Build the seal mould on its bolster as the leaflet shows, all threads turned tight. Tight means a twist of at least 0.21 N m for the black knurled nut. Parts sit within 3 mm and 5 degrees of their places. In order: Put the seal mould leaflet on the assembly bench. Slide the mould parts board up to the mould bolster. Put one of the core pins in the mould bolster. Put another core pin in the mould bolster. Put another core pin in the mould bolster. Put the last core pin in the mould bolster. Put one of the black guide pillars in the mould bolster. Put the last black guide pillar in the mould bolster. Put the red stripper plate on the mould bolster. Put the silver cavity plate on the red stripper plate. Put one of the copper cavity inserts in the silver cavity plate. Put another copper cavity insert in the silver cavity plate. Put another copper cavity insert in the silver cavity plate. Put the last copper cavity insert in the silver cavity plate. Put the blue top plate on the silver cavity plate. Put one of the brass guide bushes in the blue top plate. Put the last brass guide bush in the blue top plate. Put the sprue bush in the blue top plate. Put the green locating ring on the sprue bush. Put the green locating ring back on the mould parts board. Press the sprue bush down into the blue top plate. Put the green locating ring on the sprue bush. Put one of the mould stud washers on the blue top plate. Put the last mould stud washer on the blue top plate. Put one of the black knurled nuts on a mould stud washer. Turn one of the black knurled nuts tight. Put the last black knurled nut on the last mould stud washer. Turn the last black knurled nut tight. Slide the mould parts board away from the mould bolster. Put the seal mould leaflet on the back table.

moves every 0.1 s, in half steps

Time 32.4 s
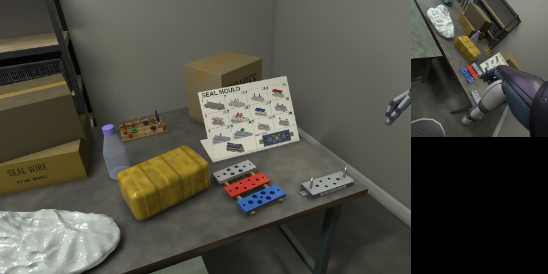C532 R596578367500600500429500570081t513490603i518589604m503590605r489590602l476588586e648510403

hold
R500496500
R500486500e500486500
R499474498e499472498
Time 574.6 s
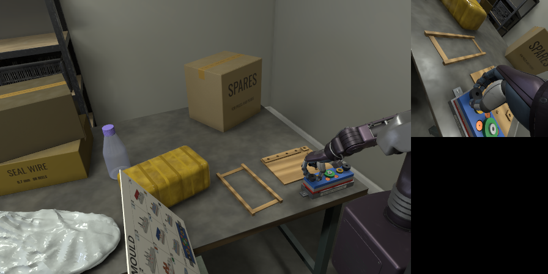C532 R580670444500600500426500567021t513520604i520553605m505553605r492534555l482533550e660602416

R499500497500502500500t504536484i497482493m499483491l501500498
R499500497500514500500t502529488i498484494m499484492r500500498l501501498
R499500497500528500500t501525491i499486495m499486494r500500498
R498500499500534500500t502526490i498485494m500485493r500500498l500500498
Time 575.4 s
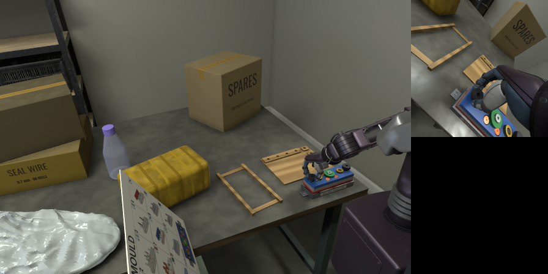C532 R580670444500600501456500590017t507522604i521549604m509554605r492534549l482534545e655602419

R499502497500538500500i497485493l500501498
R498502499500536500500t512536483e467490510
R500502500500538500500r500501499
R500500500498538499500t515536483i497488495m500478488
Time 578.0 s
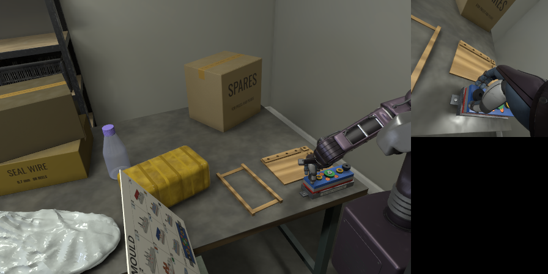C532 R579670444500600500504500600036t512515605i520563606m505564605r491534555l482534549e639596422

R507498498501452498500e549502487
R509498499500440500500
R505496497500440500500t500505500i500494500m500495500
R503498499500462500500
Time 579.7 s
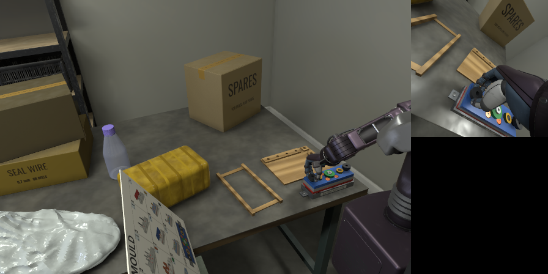C532 R581670444500600500474500596018t510522604i520554606m504553605r492534551l483533546e648597420

R498500499501522498500t506528489r500500498l500500498
hold
R499498497t509528489i496484494r500501498l500501498
Rt510531487i496482493m500488495r500501498
Rt511535484i496480492m500486494
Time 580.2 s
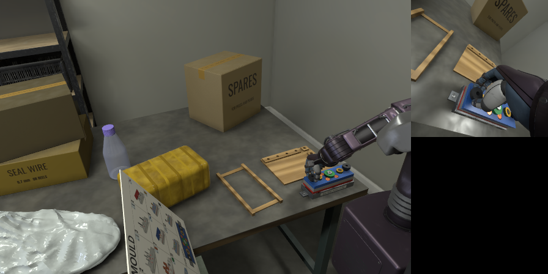C532 R580670444500600500486500599018t508523604i521553606m504553604r492534549l482534544e645596420

R498498499500506500500t511537481i495478490m500484492r500501499l500501499
R498498499500518500500
R498500499500528500500t511537481
R498500499500532500500t513537481r500501499e467486504
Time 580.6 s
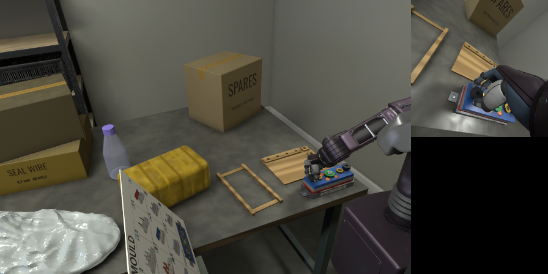C532 R580670444500600500497500600015t507524604i525549605m504553605r492535548l482535543e642596421

R498498499500526500500
hold
Rt517537481i491481491m500482491
hold
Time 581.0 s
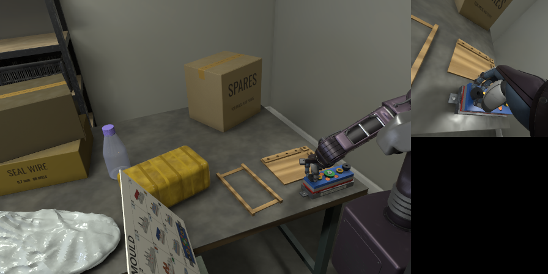C532 R580670444500600500507500600015t505524603i525549605m503554605r492536547l482535543e639594421

Rt518537480i491480490
Rt515529487i492483492m503485493
Rt504511497i497494498m502495498
Rt498499499i502500499m501502500
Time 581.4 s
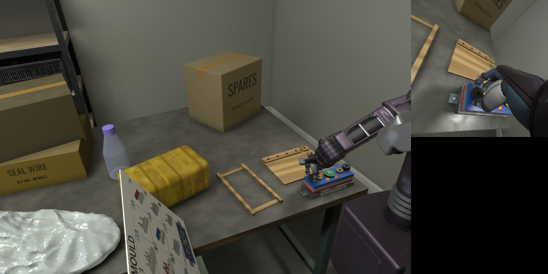C532 R580670444500600500507500600016t507523604i524550605m501553605r492536547l482535543e639594421

Rt498497499i502502499m500504500
Rt499496499i501504499m499506500
Rt503491501i500514500m501512501r500500503l500500502
Rt505493501i497513500m503507500r500499503l500499502
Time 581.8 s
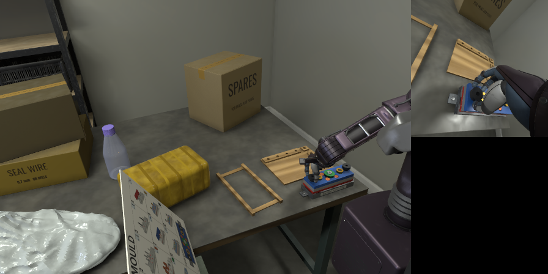C532 R580670444500600500508500600028t506518603i526556605m501560605r492536547l482535543e639594421

Rt505497501i496508500m503503500r500498506l501498505
Rt504500501i496502501m503499500r500499504l500499503
Rt502501501i497499501
Rt502501500r500500502l500500501
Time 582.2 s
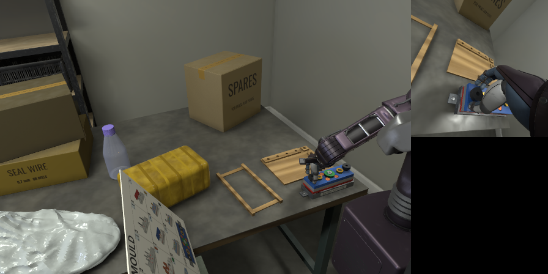C532 R580670444500600500508500600037t511514605i521564605m505563605r492534553l482533547e639594421

hold
Rr500500502l500500501
Rl500500501
R498500499500484500500r500500501l501500502e513498494
R500500500500454500500
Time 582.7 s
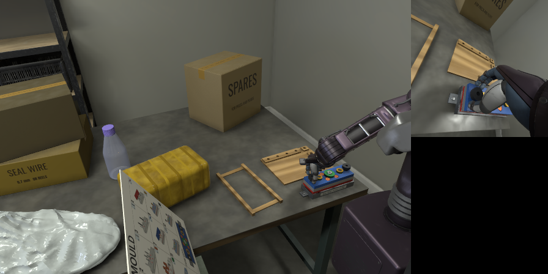C532 R580670444500600500504500600035t513515604i520563606m505563605r492534555l482533549e640594421

R501498498500430500500
R501498496500420500500e581532485
R501498498502436501500t500505500i500494500m500495500
R498498499502468501500
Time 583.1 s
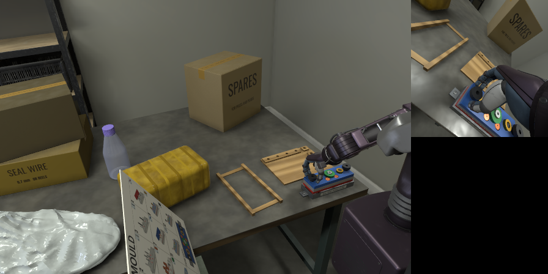C532 R581670444500600500460500592035t513516604i520563606m505563605r492534555l483533550e653599418

R496498499i500494500m500495500
Rt500504500i500494500m500495500
Ri500494500m500495500
Rt500499500i500494500m500495500
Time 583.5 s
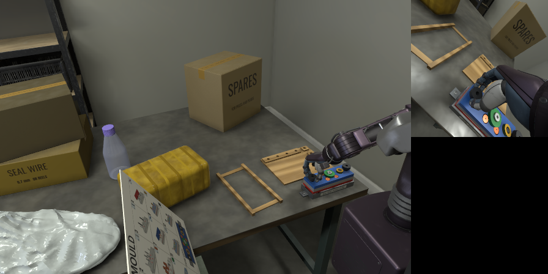C532 R581670444500600500453500588023t513520604i520555606m505556605r492534555l483533550e654599418

R500500500500500500500t500506499i499495499m500497499
Rt502522494i498489496m500491496r500500498l500500499
Rt504535485i497483492m499485492l500500498
Rt504538481i497480491m499484491r500500497
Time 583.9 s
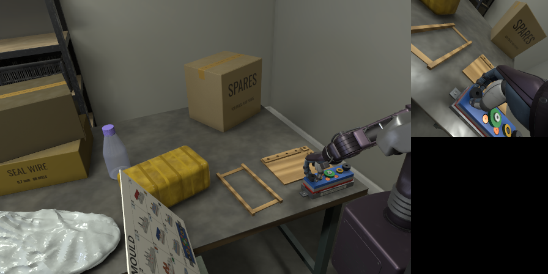C532 R581670444500600500453500588019t513522604i521553606m505554605r492534554l482533549e654599418

R498500499500504500500t504538481i496479491m499482491l500500498
R498498499500510500500r500500498l500500498
R498498499500518500500i491483493m498481491r500500498
R498500499500524500500r500500498l501500498
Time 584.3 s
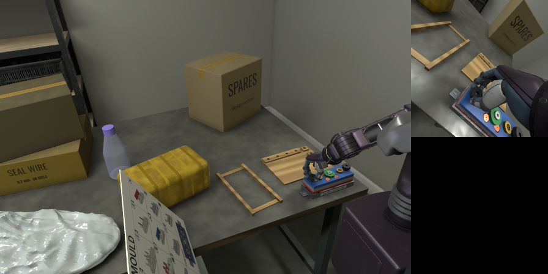C532 R580670444500600500459500591017t512523604i524550605m505554605r492534551l482533546e653599418

R500500500500532500500
R501500503500538500500t509536481i496480491r500500498l500501498
R503500503501542498500
R501500503501542498500
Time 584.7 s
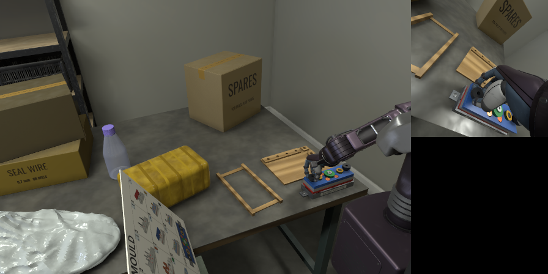C532 R580670444500600500482500598014t508524604i524550605m499551604r492534549l482534544e647598421

R497500501501540498500i492481491r499501498l500501499e460480508
R497500501500536500500e453472501
R497500501500528500500i491482491m505483491l500501499
Rt515536482i491483491r500501499e480486497
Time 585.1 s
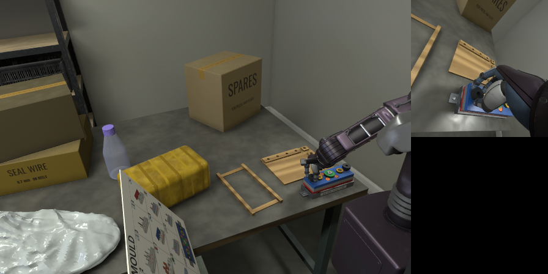C532 R580670444500600500506500600012t505525603i525546604m499552604r491535548l482535543e639595421

Rt516536481m505481490
R502500501501502498500
Rt518536481r500501500
Rt518535482i495481491m503482491
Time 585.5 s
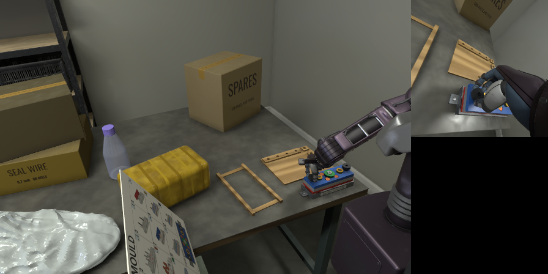C532 R580670444500600500508500600014t504524603i521549605m501553605r492536547l482535543e638594421

Rt519533483i496482491m503483491
Rt519532485
Rt518531486i496483492
Rt517532486i499486494m503483492
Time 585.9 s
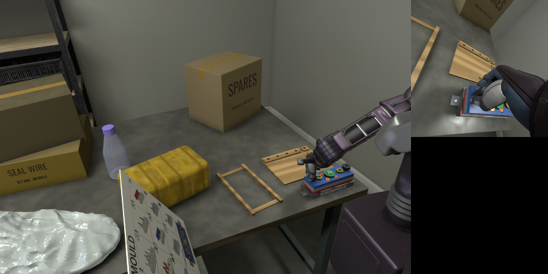C532 R579670445500600501507499600003t521534601i517546604m503553605r492536547l482535543e637594421

Rt495518492i500488496m501484494
Rt492509496
Rt492508497
Rt492505498i500488495m500488495
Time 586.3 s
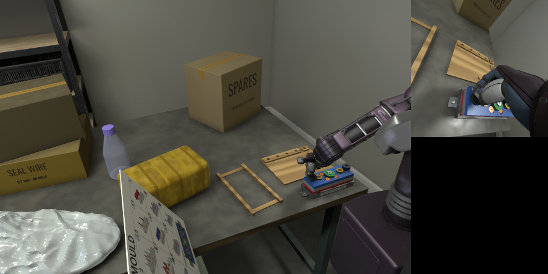C532 R579670446500600501508499600000t524543598i518547605m505550605r492536547l482535543e638594421

Rt492504499i500489495m500489495
Rt492503499i499490496m500490495
Rt491504499i497488496m499488495
hold
Rt491503499
